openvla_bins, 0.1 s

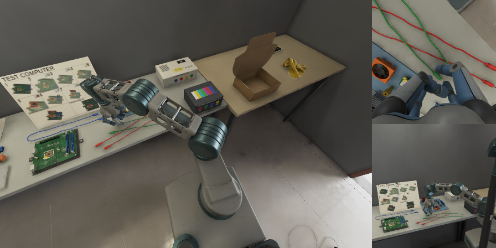R -372 -20 840, 9 54 84, -93 36 -13, 0, tips 0 28 121, 18 0 158, 0 45 157, -18 0 157. Base. Camera 730, 0 -57 -82

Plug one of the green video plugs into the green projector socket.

126 128 129 128 127 126 0 128 128 128 128 128 128 128 128 128 128 128 128 128 128 128
